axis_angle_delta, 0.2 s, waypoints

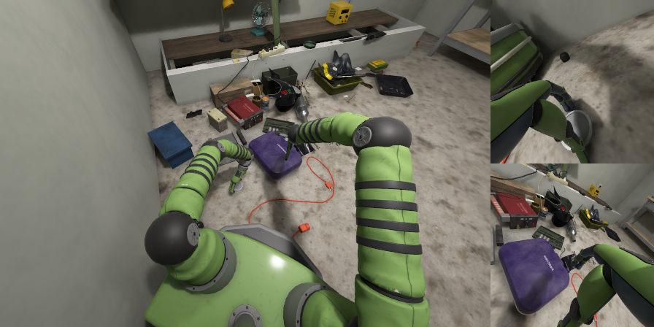R 717 79 348, 0 0 -100, 100 0 0, 118, tips 15 -28 141, 23 110 144, 6 110 144. L 551 333 17, -2 0 -100, 100 -9 -2, 88, tips 15 11 143, 23 -92 144, 6 -92 144. Camera 38 32 1129, 52 24 -82, 42 -91 0

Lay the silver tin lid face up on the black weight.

right position: 0.0 0.0 0.0; rotation: 0.69 -0.72 0.01 0.1
left position: 0.0 0.0 -0.3; gripper: 8.8; thumb: 0.0 0.0 0.0; index: 0.0 0.0 0.0
